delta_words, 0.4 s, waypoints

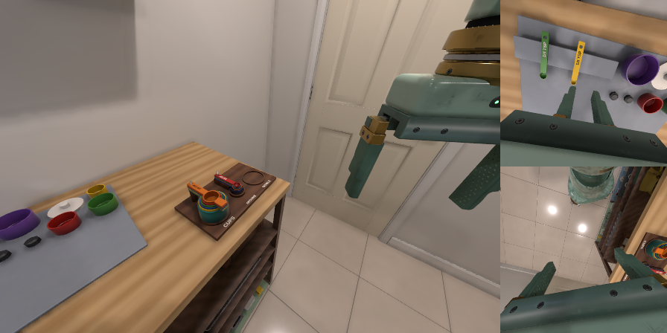R 189 134 150, 0 100 0, -99 0 15, 110. L -689 293 158, 2 100 0, 67 -1 75, 30. Base. Camera 413, 0 55 83, 100 0 0

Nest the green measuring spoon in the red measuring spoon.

R down 1 away 1 L left 82 down 35 near 43 tipleft 1 B500500500
